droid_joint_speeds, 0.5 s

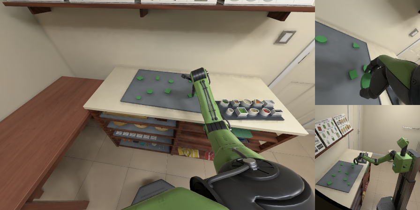R joints 34 32 88 -99 45, 576 -452 98, 0 -1 -100, 53 -85 1, 48, tips 15 15 124, 24 78 125, 5 78 125, -10 42 56. Torso joints 689. Base. Head -18 48. Camera 125 -25 592, 64 -21 -74, -31 -95 0

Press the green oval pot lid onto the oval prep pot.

[0.08, 0.29, -0.42, 0.03, 0.38, 0.65, 0.000, 0.000, 0.000, 0.000, 0.000, 0.000, 0.000, 0.000, 0.000, 0.000, 0.000, 0.000, 0.000, 0.000, 0.000, 0.000, 0.00, 0.00]
